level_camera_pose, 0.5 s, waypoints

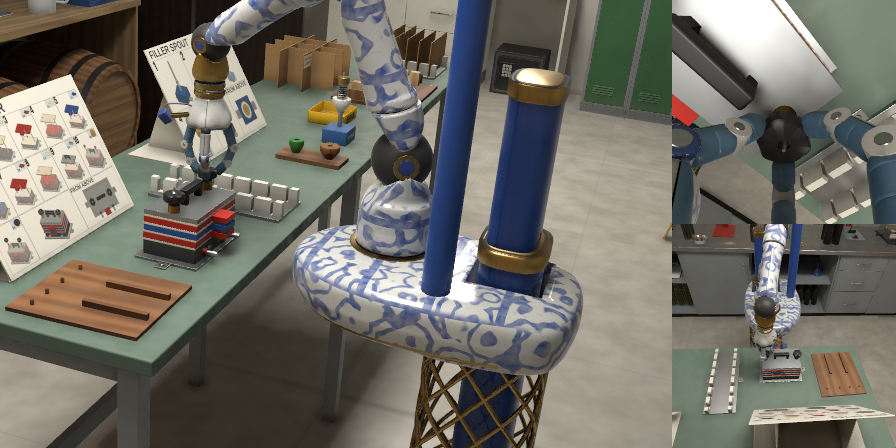R -199 646 1814, 1 100 0, 2 0 100, 30, tips 0 -23 146, 21 11 146, -20 11 145. Base. Camera 1635, 3 38 93, 100 -8 0
R450662704501600500502500600030t500500500i500500500m500500500 B500500500

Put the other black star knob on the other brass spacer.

R450662704501600500589499545016t500520491i474487485m522485487
